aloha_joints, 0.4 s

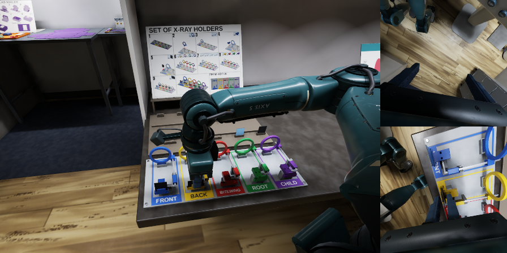R joints 92 56 -95 128 -91 87 3, 351 -196 76, -1 0 -100, 93 -36 -1, 16. L joints 24 112 -4 125 120 -96 31, 285 379 242, 0 0 -100, 0 100 0, 110. Torso joints 276. Base. Head -29 37. Camera 105 -42 463, 70 -39 -60, -48 -87 0
[0.427, 1.961, -0.061, 2.178, 2.087, -1.670, 0.539, 1.00, 1.609, 0.975, -1.657, 2.231, -1.582, 1.515, 0.051, 0.15, 0.276, 0.000, 0.000, 0.000, -0.506, 0.647]

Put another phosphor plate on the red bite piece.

[0.427, 1.961, -0.061, 2.178, 2.087, -1.670, 0.539, 1.00, 1.639, 0.979, -1.629, 2.215, -1.536, 1.547, 0.030, 0.15, 0.276, 0.000, 0.000, 0.000, -0.504, 0.647]
